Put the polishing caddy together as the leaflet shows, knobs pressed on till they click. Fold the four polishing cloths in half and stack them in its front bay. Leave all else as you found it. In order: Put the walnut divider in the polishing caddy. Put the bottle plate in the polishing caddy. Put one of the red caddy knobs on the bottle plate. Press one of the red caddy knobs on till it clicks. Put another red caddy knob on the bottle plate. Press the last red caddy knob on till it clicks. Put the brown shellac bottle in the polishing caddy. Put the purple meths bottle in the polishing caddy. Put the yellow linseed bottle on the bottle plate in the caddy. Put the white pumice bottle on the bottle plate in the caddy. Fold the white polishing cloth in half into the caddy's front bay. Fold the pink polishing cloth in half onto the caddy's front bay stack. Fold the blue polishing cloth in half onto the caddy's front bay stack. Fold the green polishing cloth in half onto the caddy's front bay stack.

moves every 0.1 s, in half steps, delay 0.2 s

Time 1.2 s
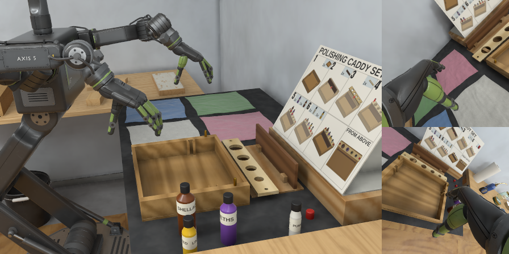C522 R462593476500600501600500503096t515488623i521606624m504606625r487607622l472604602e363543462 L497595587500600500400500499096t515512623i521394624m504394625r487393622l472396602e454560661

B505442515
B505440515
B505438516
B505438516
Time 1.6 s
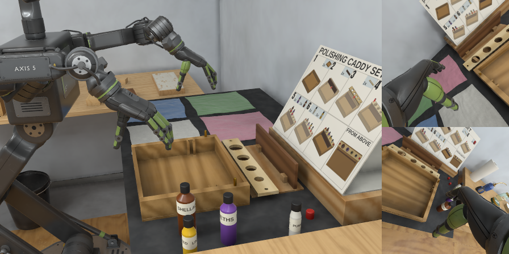C522 R470593455500600501600500507096t515488623i521606624m504606625r487607622l472604602e371543437 L500595568500600500400500494096t515512623i521394624m504394625r487393622l472396602e453560640

B505438516
B505439515
B505440515
B505441515
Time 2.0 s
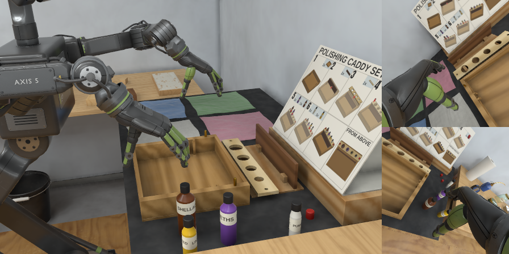C522 R479593433500600501599500512096t515488623i521606624m504606625r487607622l472604602e382543410 L504595547500600500401500490096t515512623i521394624m504394625r487393622l472396602e454560617

B505443515
B505445514
B504448513
B504451512
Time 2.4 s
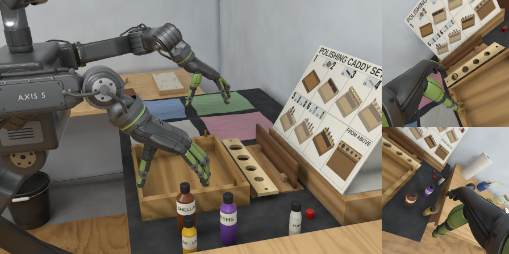C522 R489593414500600501599500516096t515488623i521606624m504606625r487607622l472604602e392543386 L509595528500600500401500485096t515512623i521394624m504394625r487393622l472396602e455560597

B503456511
B503460510
B503465509
B503469508
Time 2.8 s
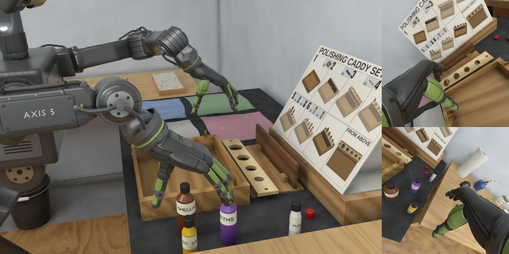C522 R496593398500600501598500520096t515488623i521606624m504606625r487607622l472604602e401543368 L513595514500600500402500482096t515512623i521394624m504394625r487393622l472396602e457560580

B502475507
B501480505
B501486504
B501491502
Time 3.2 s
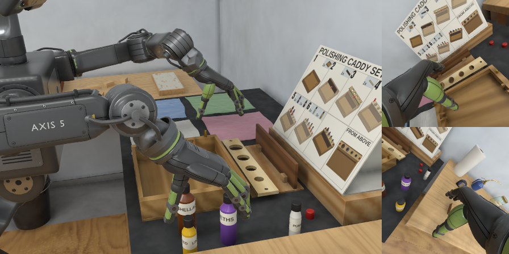C522 R502594390500600501598500522096t515488623i521606624m504606625r487607622l472604602e407543357 L515595505500600500402500480096t515512623i521394624m504394625r487393622l472396602e458560571

hold
hold
hold
hold
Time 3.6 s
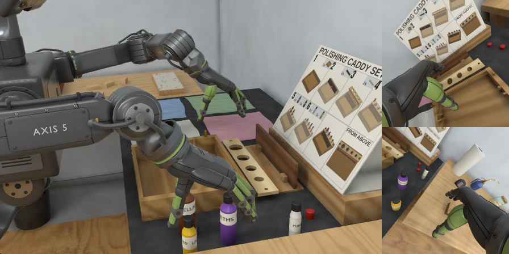C522 R503593388500600501598500522096t515488623i521606624m504606625r487607622l472604602e408543355 L516595504500600500402500480096t515512623i521394624m504394625r487393622l472396602e458560569

hold
hold
hold
hold
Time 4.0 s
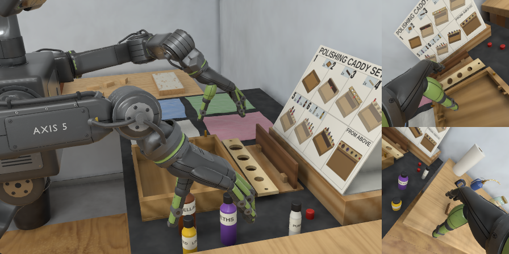C522 R503593388500600501598500522096t515488623i521606624m504606625r487607622l472604602e408543355 L516595504500600500402500480096t515512623i521394624m504394625r487393622l472396602e459560568

Lt500499500i500501500m500501500r500501500l500501500
L502500504t500489501i500512501m500512500r500512500l500509505
L507500506t500488501i500514501r500512500l500508504
L514502507t500486501i500513500m500512500r500512500
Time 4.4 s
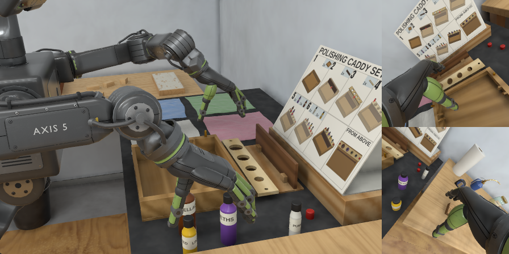C522 R503593388500600501598500522096t515488623i521606624m504606625r487607622l472604602e408543355 L516595504500600500402500480096t515509624i521399625m504397625r487397622l472398604e459560568

L520504511t500487500i500512500m500512500r500512500l501511503
L523508514t500488500i500512500m500512500r500512500l500513502
L529508516t500488500i500512500m500512500r500512500l500512501
L530508515t500489500i500512500m500512500r500512500l500507499
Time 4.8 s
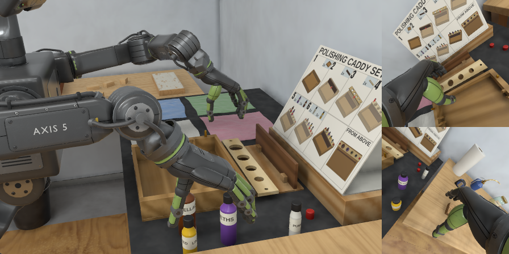C522 R503593388500600501598500522096t515488623i521606624m504606625r487607622l472604602e408543355 L521596506500600500402500480061t515491624i521417625m504414625r488414622l473414610e459561568

L530508515t500490500i500505500m500512500r500512500l500508499
L529508516t500492500i500505500m500505500r500505500l500503500
L529508516t500498500i500503500m500504500r500504500l500504500
L529508516i500501500m500501500
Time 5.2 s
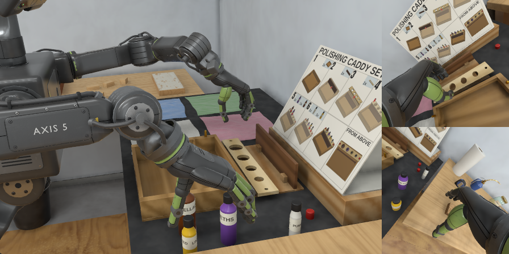C522 R503593388500600501598500522096t515488623i521606624m504606625r487607622l472604602e408543355 L528599509500600500402500480037t515479625i521427625m504428625r488427622l473425609e459562567

L530506515t501489498i500506499m500505499
L530506515t500499500i500501500m500501500
L530508515t501488497i500507499m500503499
L531508517t499504500i500498500m500499500
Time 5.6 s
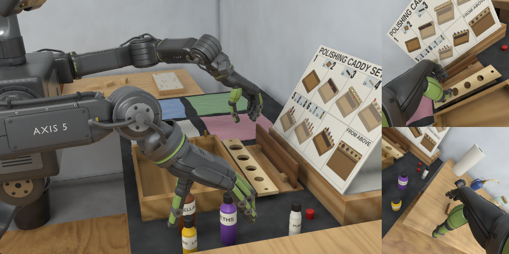C522 R503593388500600501598500522096t515488623i521606624m504606625r487607622l472604602e408543355 L535601512500600500402499480026t516473624i521432625m504431625r488429622l473427609e460563565

L529508516
L529508516t499507502
L529508516t500503501
L530508515
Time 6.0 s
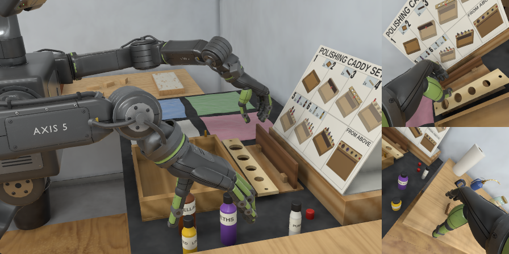C522 R503593388500600501598500522096t515488623i521606624m504606625r487607622l472604602e408543355 L542603515500600500402499480031t515476624i521430625m504430625r488429622l473427609e461564563

L530510515
L528512514
L526516515
L523520512
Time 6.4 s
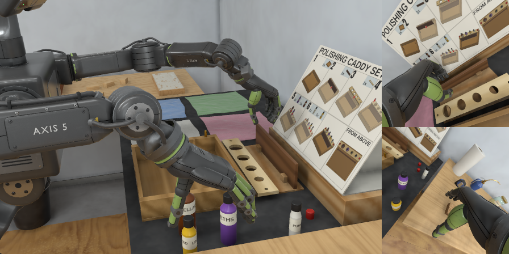C522 R503593388500600501598500522096t515488623i521606624m504606625r487607622l472604602e408543355 L549606518499600500402499480032t515477624i521430625m504430625r488429622l473427609e462565559

L521522513
L517526510
L513530510
L509532505
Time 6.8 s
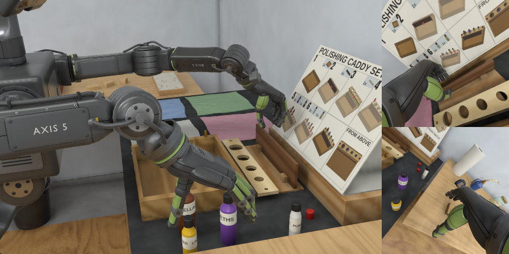C522 R503593388500600501598500522096t515488623i521606624m504606625r487607622l472604602e408543355 L554611520499600500402499480032t515477624i521430625m504430625r488429622l473427609e463568555

L506532504
L502534504
L500534504
L499532503
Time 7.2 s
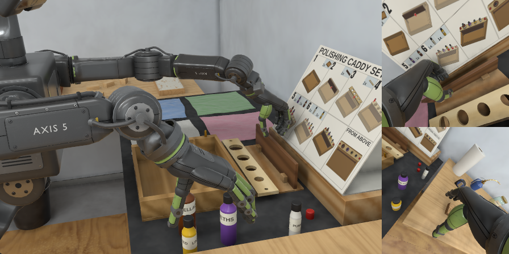C522 R503593388500600501598500522096t515488623i521606624m504606625r487607622l472604602e408543355 L556619521500600500402500480032t515477624i521430625m504430625r488429622l473427609e464572553

L498528501
L498522501
L496518502
L496512502
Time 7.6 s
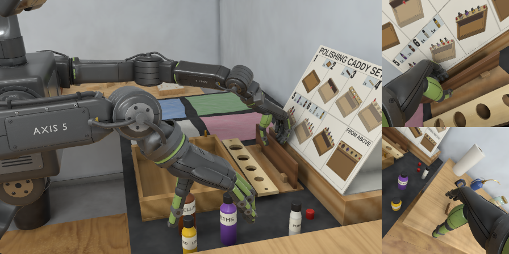C522 R503593388500600501598500522096t515488623i521606624m504606625r487607622l472604602e408543355 L556625521500600499402500479032t515477624i521430625m504430625r488429622l473427609e464575553

L498506501
L499502503
Lm500498501
hold
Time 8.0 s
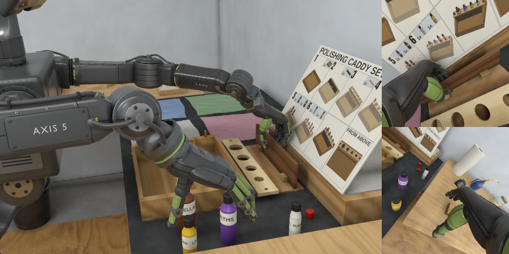C522 R502593388500600501598500522096t515488623i521606624m504606625r487607622l472604602e408543355 L556627521500600499402500479031t515477624i521430625m504431625r488429622l473427609e463576552

hold
Lt500495500i500503500m500504500r500505500l500505500
hold
Lt500495500i500504500m500505500r500505500l500505500
Lt500496500i500504500m500504500r500505500l500505500
Lt500496500m500504500r500505500l500505500
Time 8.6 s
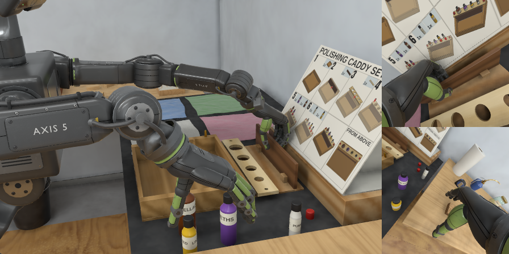C522 R503593388500600501598500522096t515488623i521606624m504606625r487607622l472604602e408543355 L556628521500600500402500479023t515472624i521433625m504435625r488434622l473432609e463576552

Lt500496500i500504500m500505500r500505500l500505500
Lt500496500i500504500m500504500r500505500l500505500
Lt500496500i500504500m500504500r500505500l500505500
Lt500496500i500504500m500505500r500506500l500505500
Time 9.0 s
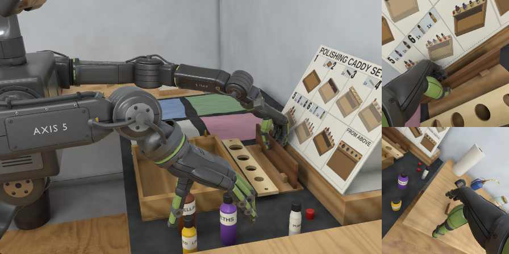C522 R503593388500600501598500522096t515488623i521606624m504606625r487607622l472604602e408543355 L556628521500600499402500479013t515467624i521438625m504440625r488440622l472438609e463576552

Lt500495500i500504500m500505500r500506500l500506500
Lt499500500i500504500m499500500r500500499l500506500
Lt500500499i500504500m500499499
Li500504500
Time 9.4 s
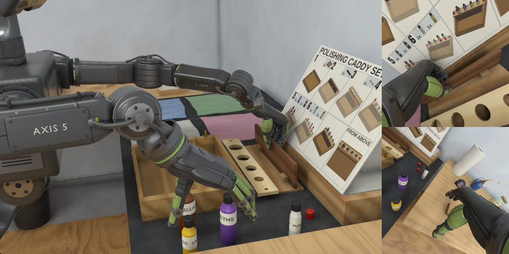C522 R503593388500600501598500522096t515488623i521606624m504606625r487607622l472604602e408543355 L556627521500600499402500480008t515466625i521443625m504444626r487444622l472445610e463576552

Li500505500m500499500l501500500
Lt500492498i500502499m500501500
Lt501481494i499506497m500504499r500501500l500501499
Lt503472489i499511494m501507497r500502499l500501499
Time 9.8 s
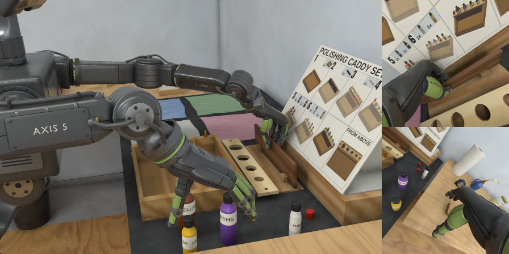C522 R503593388500600501598500522096t515488623i521606624m504606625r487607622l472604602e408543355 L556627521500600499402500480008t515467625i521445626m504443625r487443621l473446610e463576552

Lt503472488i499514493r501503499l501502499
Li499515494m500507497
hold
Lr500502499
L498496501502500499500
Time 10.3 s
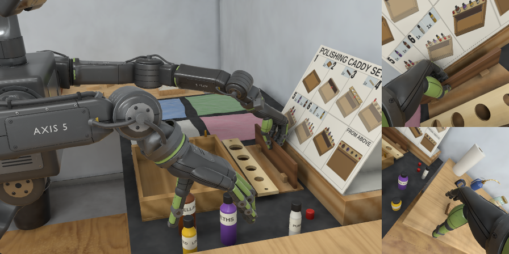C522 R503593388500600501598500522096t515488623i521606624m504606625r487607622l472604602e408543355 L556628521500600499402500480005t515464624i520445625m504444625r488444621l472445609e463576552

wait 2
L496498502
L496496502
L496492502
L496486502
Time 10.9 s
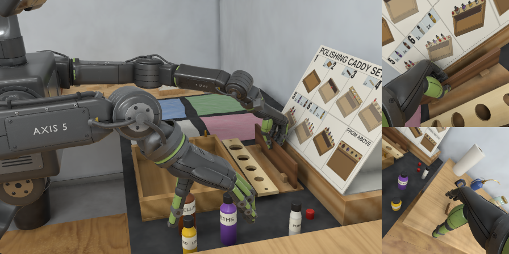C522 R503593388500600501598500522096t515488623i521606624m504606625r487607622l472604602e408543355 L556628521500600500402500480005t515464624i520445625m503444625r488444621l472445609e463576552

L498480501
L498472501
L496466502
L494460502
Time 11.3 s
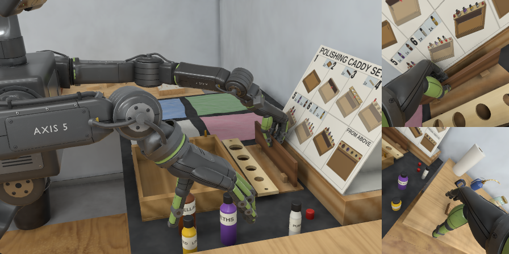C522 R503593388500600501598500522096t515488623i521606624m504606625r487607622l472604602e408543355 L556624521500600500402500480005t515464624i520445625m503444625r488444621l472445609e464574553

L489454500
L481452497t503475489i500517492
L469456494e493490525
L459460491e490494533
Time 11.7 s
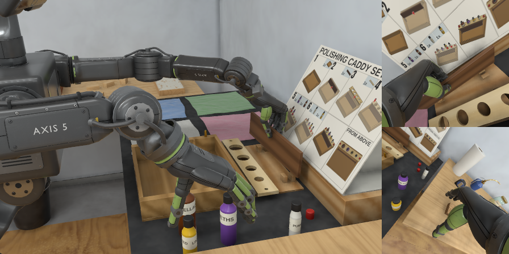C522 R503593388500600501598500522096t515488623i521606624m504606625r487607622l472604602e408543355 L554616521500600500402500480004t516463624i520444626m503444625r488445620l473447609e463570555

L455466491e490490533
L453466492498500501500e493486529
L450470491e492484527
R498498501 L450474489t501475489m501507496l500501500
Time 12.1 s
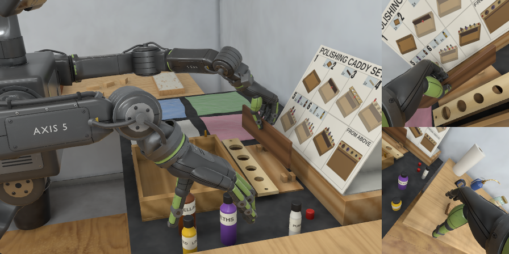C522 R503593388500600501598500522096t515488623i521606624m504606625r487607622l472604602e408543355 L546608518500600500402500480004t516463624i522444625m503445625r488445620l473447609e461568563

L447480488
L445484489
L444488487
L444494487
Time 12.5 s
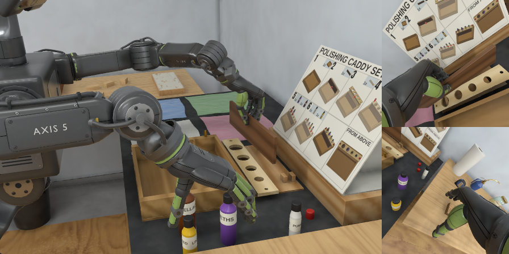C522 R503593388500600501598500522096t515488623i521606624m504606625r487607622l472604602e408543355 L535604516500600500402500480004t516463624i522444625m504445624r488445620l473447609e459566569

L445496489
L445496489
L444496487t500475490
L444498487
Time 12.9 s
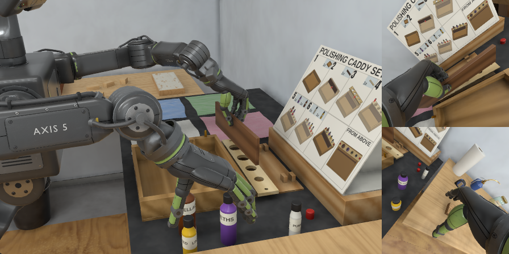C522 R503593388500600501598500522096t515488623i521606624m504606625r487607622l472604602e408543355 L523604513500600500402500480004t516463624i522444625m504445624r488445620l473447609e457565573

L444498487
L445498489
L450498489
L455500491
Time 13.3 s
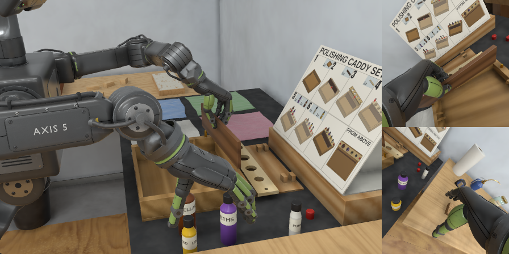C522 R503593388500600501598500522096t515488623i521606624m504606625r487607622l472604602e408543355 L511604510500600500402500480004t516464624i522444625m504445624r488445620l473447609e455565576

L462506492
L467514494
L477520497
L484520498
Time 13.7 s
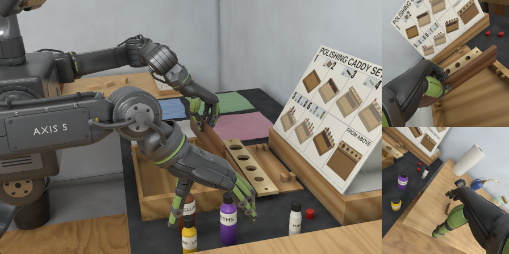C522 R503593388500600501598500522096t515488623i521606624m504606625r487607622l472604602e408543355 L503606508500600500402500480004t516464624i522444625m504445624r488445620l473447609e455565577

L488518498t500475489i498517492r500500501l501501499
L491514499
L496510502
L496506502r500503499l499500500
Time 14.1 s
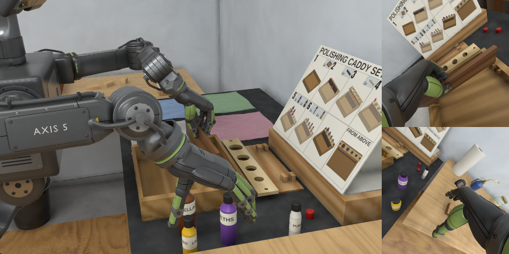C522 R503593388500600501598500522096t515488623i521606624m504606625r487607622l472604602e408543355 L501610507500600500402500480004t516464624i522444625m504445624r488444621l474447609e455568577

L496502502
hold
hold
hold
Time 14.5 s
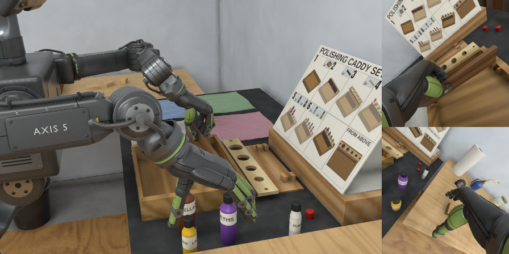C522 R503593388500600501598500522096t515488623i521606624m504606625r487607622l472604602e408543355 L501611507500600500402500480004t516464624i522444625m504445624r488445621l473447609e455568577

hold
hold
L497494503t499475489l501501500
hold
L496496502
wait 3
L499500503498502501500
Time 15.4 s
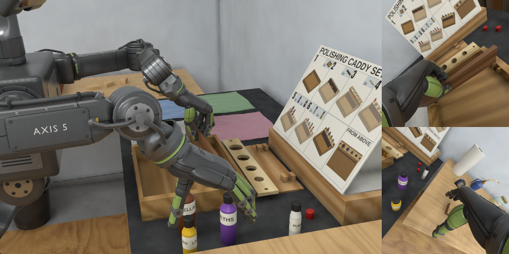C522 R503593388500600501598500522096t515488623i521606624m504606625r487607622l472604602e408543355 L501611507500600500402500480004t516464624i522444625m504445624r488445621l473447609e455568577

L499504503498506501500
L497504503498508501500
L497504503498508501500e495512509
L499502503498506501500
L498502501498504501500
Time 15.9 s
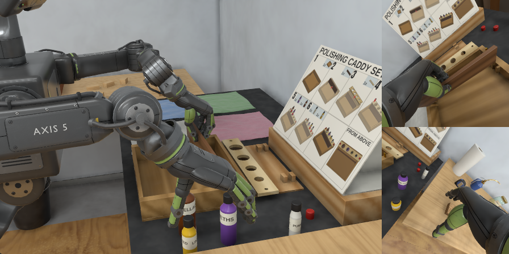C522 R503593388500600501598500522096t515488623i521606624m504606625r487607622l472604602e408543355 L501612508499600499401499484004t516464624i522444625m504445624r488445621l473447609e454570579

L498500501498502501500
hold
L497498503
Lt499475490i498518492r501503499
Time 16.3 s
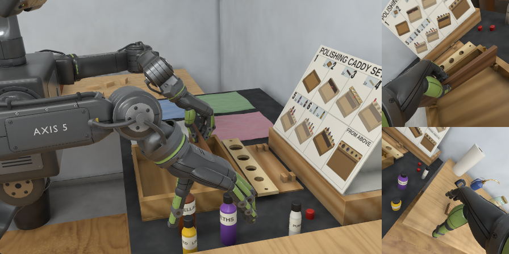C522 R503593388500600501598500522096t515488623i521606624m504606625r487607622l472604602e408543355 L501613508498600498401498487004t516464624i522444625m504445624r488445621l473447609e453571579

hold
hold
L498500501
L498502501500502500500t500472488m500505498
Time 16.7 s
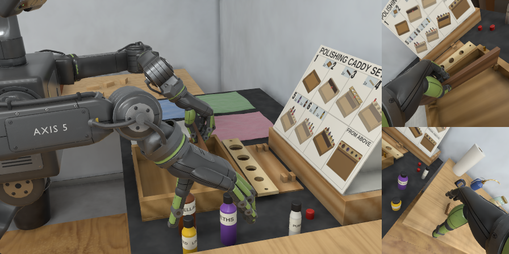C522 R503593388500600501598500522096t515488623i521606624m504606625r487607622l472604602e408543355 L501613508498600498401498487005t515466625i526447625m504445624r488445621l473447609e453571580

L498502501
L499502503
L498504501
L496506502
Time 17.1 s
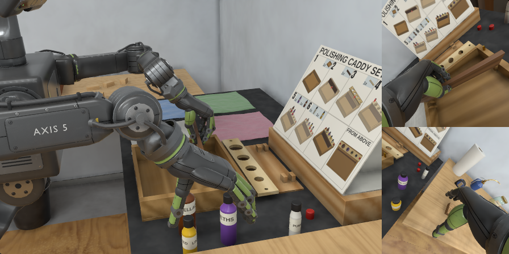C522 R503593388500600501598500522096t515488623i521606624m504606625r487607622l472604602e408543355 L501614508498600498401498488005t515466625i526447625m504446624r488445621l473447609e453571580

L496506502
L498506501t501472488i494516492
L498508501
L498508501t503472488i497515492r500504498
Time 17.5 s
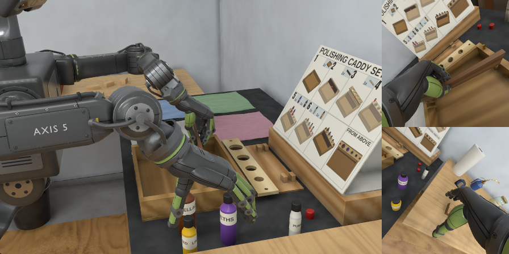C522 R503593388500600501598500522096t515488623i521606624m504606625r487607622l472604602e408543355 L501616508498600498401498487005t515466625i526447624m504445624r488445622l473446609e453572580

L496508502t506472488i503512495
L496510502
L496510502
L498510501i501514494l500501500
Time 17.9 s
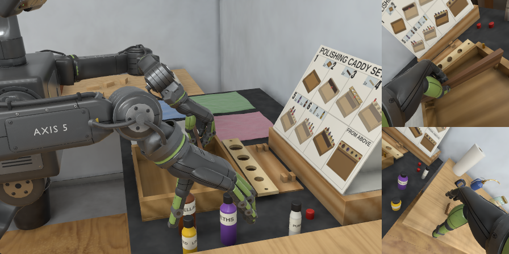C522 R503593388500600501598500522096t515488623i521606624m504606625r487607622l472604602e408543355 L501618508498600498401498488005t513466624i519447624m504445624r488445621l473446609e453574580

L498510501
L496510502
L496510502
L496512502
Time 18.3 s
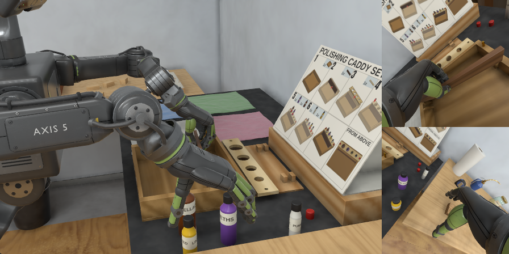C522 R503593388500600501598500522096t515488623i521606624m504606625r487607622l472604602e408543355 L501621508498600498401498488005t514465624i521447624m504445624r488445621l473446609e453575580

L498496501500500500500t505472488l499502499
hold
hold
L496498502
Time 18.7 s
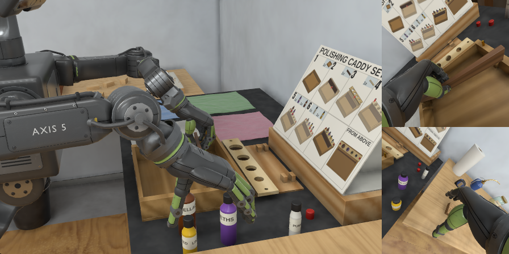C522 R503593388500600501598500522096t515488623i521606624m504606625r487607622l472604602e408543355 L501620508499600498401498488005t514466624i521447624m504445624r488445621l472447609e453575580

hold
hold
L498494501500498500500
L498490501
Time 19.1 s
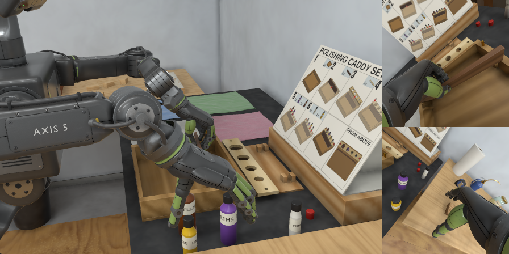C522 R503593388500600501598500522096t515488623i521606624m504606625r487607622l472604602e408543355 L501621508499600498401498488005t514466624i521447624m504445624r488445621l472447609e453575580

L498484501501498502500
L496480502
L498474501
L498472501501498502500
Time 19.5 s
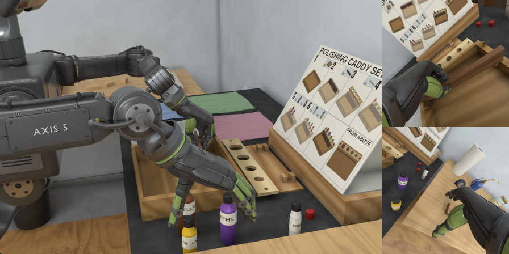C522 R503593388500600501598500522096t515488623i521606624m504606625r487607622l472604602e408543355 L501618508498600498401498488005t514466624i521447624m504445624r488445621l472447609e453573580

L498472501501496502500
L499472503t505472488i499515493l500499500
L499470503503498501500
L499470503i498517492r500502499l501500500
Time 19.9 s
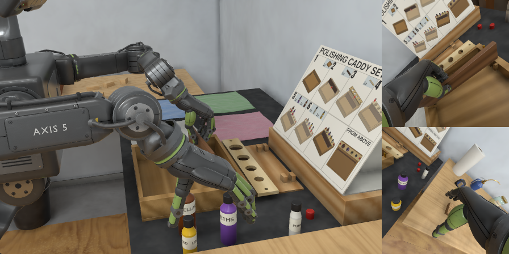C522 R503593388500600501598500522096t515488623i521606624m504606625r487607622l472604602e408543355 L501613507497600498401497486004t516465624i521445625m504445624r488446621l472448609e454570579

L498472501501498502500
L498474501502496504500
L500484500505496507500t503474489i502517493
L500494500508494508500
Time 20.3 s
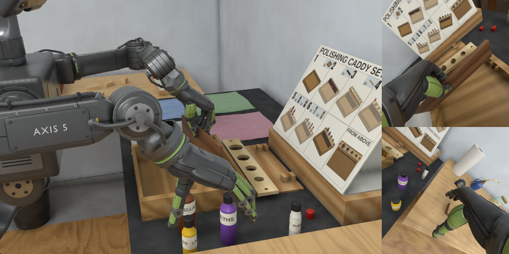C522 R503593388500600501598500522096t515488623i521606624m504606625r487607622l472604602e408543355 L501608508495600500401495484004t516464624i517444625m504446624r488448620l473448609e454567577

L500500500508494508500
L501502502506494508500t501475489i500519491m501505497
L501502502506494508500
L499500503505494507500
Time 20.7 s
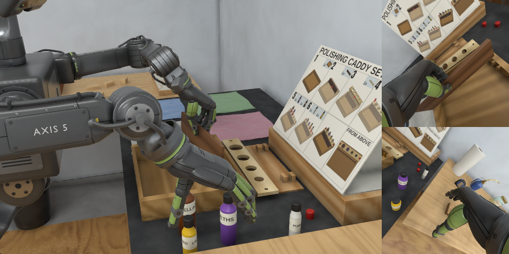C522 R503593388500600501598500522096t515488623i521606624m504606625r487607622l472604602e408543355 L501608508489599505403490480004t518464624i524444625m504445624r488447620l473448609e457565573

L499502503505494507500
L498504501504496505500t500471488i491516492m500504498r501504498
L498508501503498503500
L498508501l501500500
